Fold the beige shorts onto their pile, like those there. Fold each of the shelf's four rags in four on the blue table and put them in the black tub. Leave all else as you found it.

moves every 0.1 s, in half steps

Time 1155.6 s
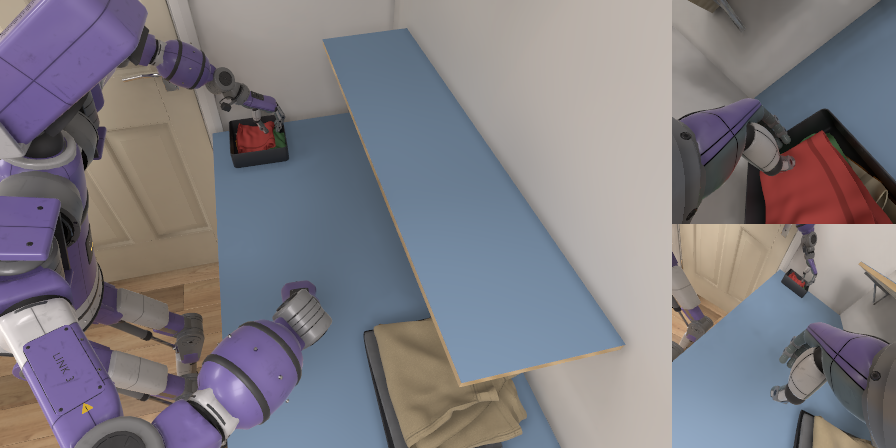C550 R478696353500600500484500599039t515520624i521574625m504574625r487575622e440632274 L443717537510599503403510479021t515471624i521435625m504435625r488435622e363626505

hold
L500496500
L498492500
L498486500
L496478499
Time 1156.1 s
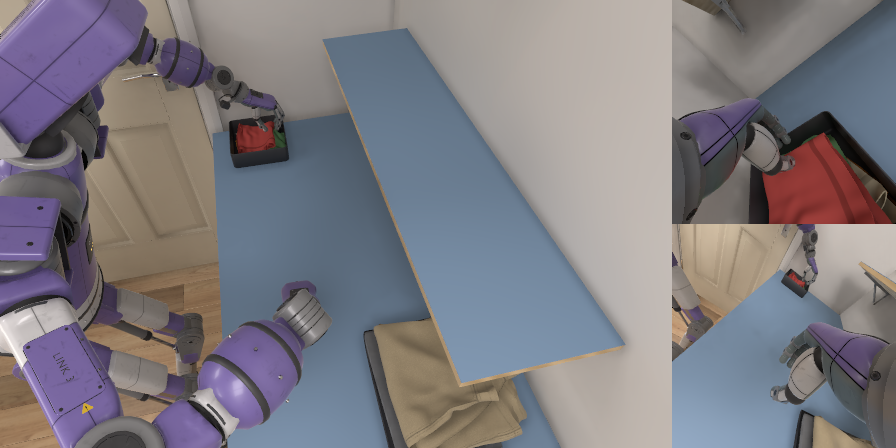C550 R478696353500600500484500599039t515520624i521574625m504574625r487575622e440632274 L443715536510599503403510479020t515471624i521436625m504435625r488435622e362625505

L496470499
L494462499
L494460499
L496474499
hold
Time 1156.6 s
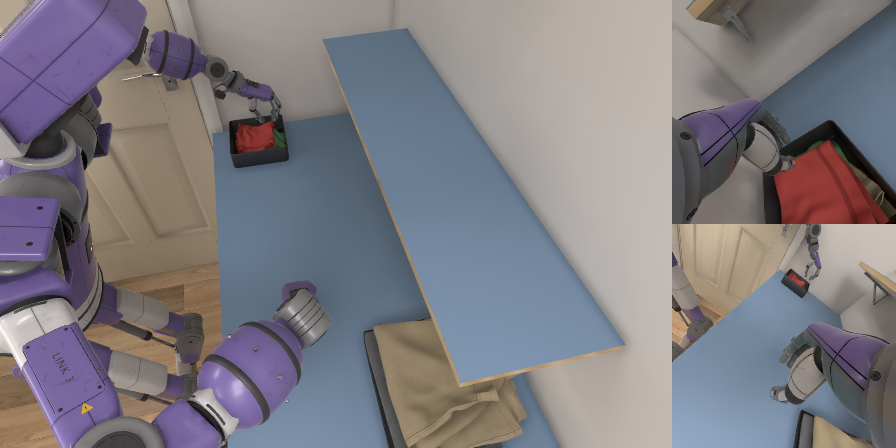C550 R477696353500600500484500599039t515520624i521574625m504574625r487575622e440632274 L441707536510599503403510479020t515471624i521436625m504435625r488435622e355624505

hold
hold
L495492495
L490486488498500502500
L485478483
L480472478500500502500
